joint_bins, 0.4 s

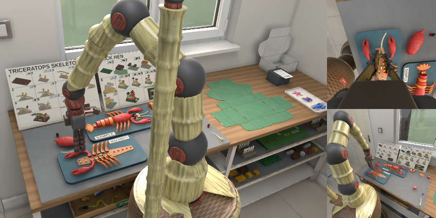R joints -14 10 37 101 -1 31 -58, 502 117 111, 0 -1 -100, 95 -31 0, 12. Torso joints 208. Base. Camera -407 604 1000, 56 -61 -56, -69 -72 9

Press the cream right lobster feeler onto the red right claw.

127 140 133 122 129 117 123 0 128 128 128 128
